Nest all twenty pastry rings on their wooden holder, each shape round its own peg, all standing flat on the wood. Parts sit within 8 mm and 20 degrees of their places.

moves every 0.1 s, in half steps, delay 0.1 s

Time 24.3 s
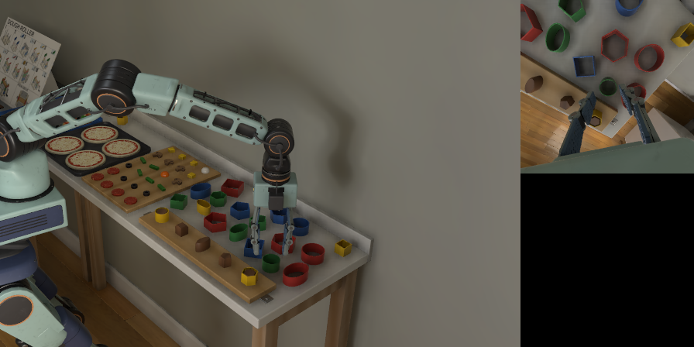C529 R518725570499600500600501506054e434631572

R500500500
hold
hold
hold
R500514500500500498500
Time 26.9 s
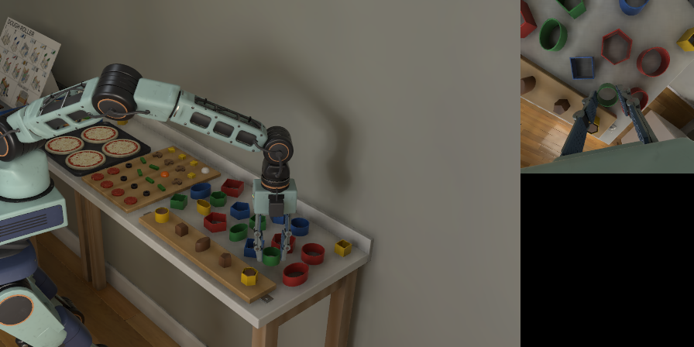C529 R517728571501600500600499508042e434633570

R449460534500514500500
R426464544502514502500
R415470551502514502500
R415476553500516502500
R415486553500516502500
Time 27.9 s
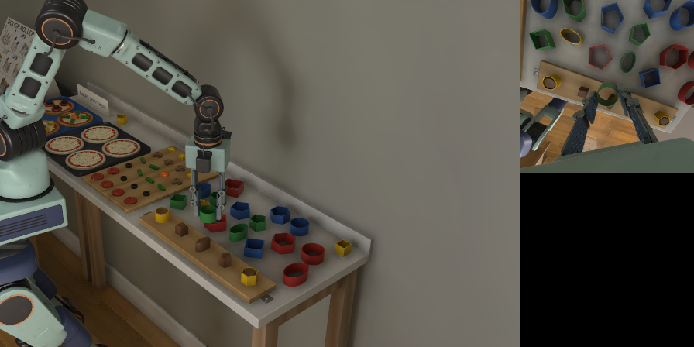C529 R477717596501600500598499479042e405600583

R417500551500516504500
R417502551502516502500
R419512551502516500500
R428522546500516502500
R449526532500512502500
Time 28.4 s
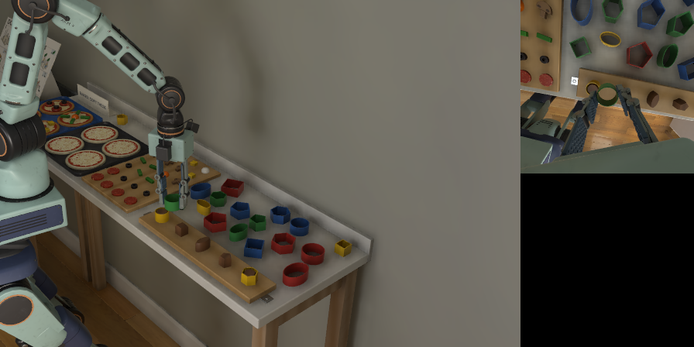C529 R454719610501600500594499465042e390591595

R472522518502508502500
R487512507
hold
R500500500500500500500
hold
hold
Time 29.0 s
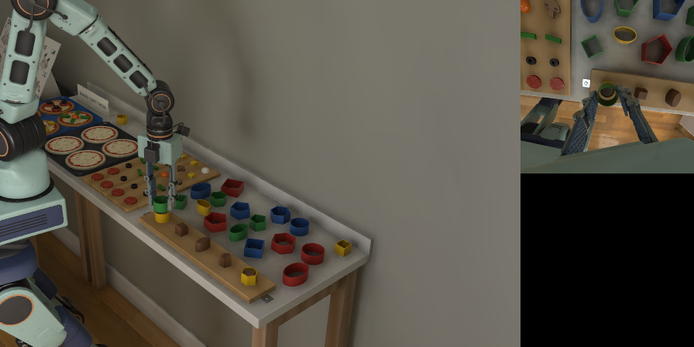C529 R448723614500600500591500460042e388590598

R500504498
R498508498
R498516500e511506489
R500522502e519508486
R502526500
R502526500
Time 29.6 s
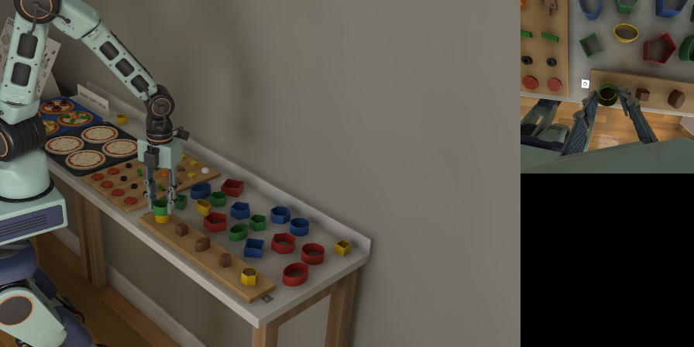C529 R448726613500600500592500460042e391592595

R500524500
R500516500
R500508500
hold
hold
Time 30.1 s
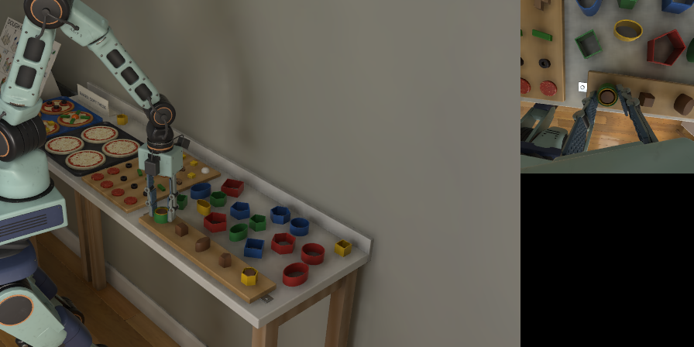C529 R448731613500600500592500460042e396593594

R500502498500500500510
R500502498500500500506
hold
hold
R498486500
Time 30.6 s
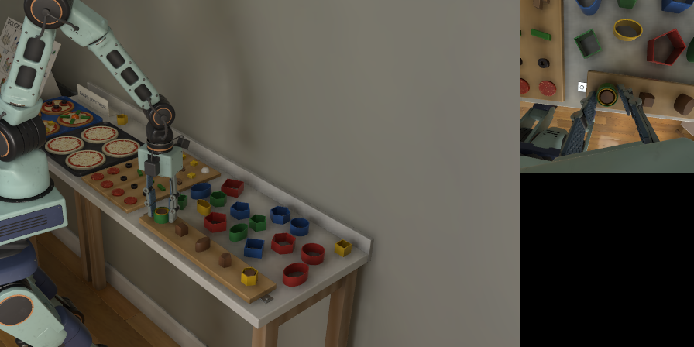C529 R448731613500600500592500460048e396593594

R500464500
R497452510500502500500
R492454525500504500500
R484458549500508500495
R473464578500510502500
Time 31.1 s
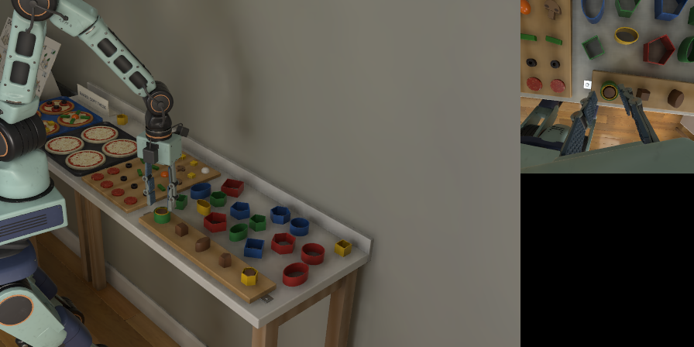C529 R447722616500600500591500458048e388590598

R465472597500510502500
R465482601500510500500
R465488603500510500500
R465496603502510502500
R465500603502510502500
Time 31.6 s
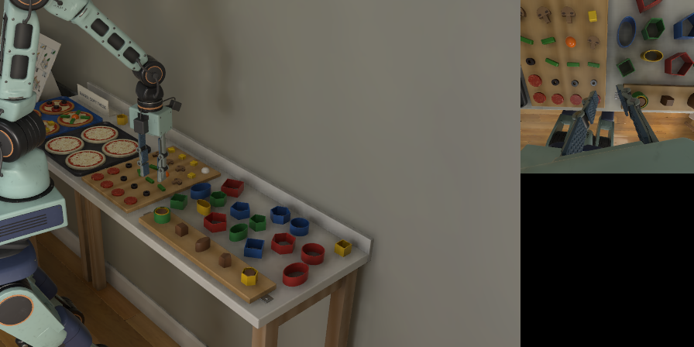C529 R439715641501600499586499450043e381588607

R465500603502510500500e535508513
R465500601502510500500
R465500601502510502500
R465502603502510502500
R465502603502510500500
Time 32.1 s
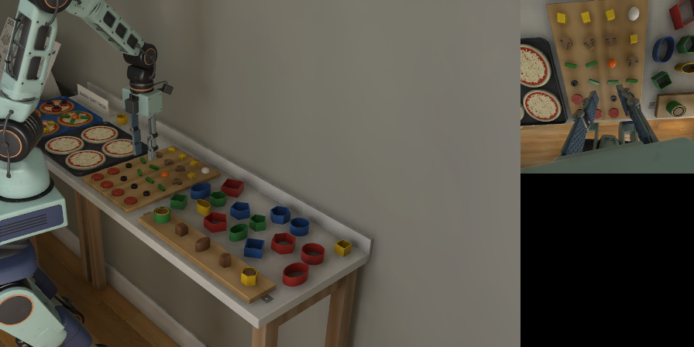C529 R429715669500600499581499442043e391591612

R465500603502510500500
R465500601502510500500
R465500601502510500500
R465500601502510500500e531532561
R465500601502510500500
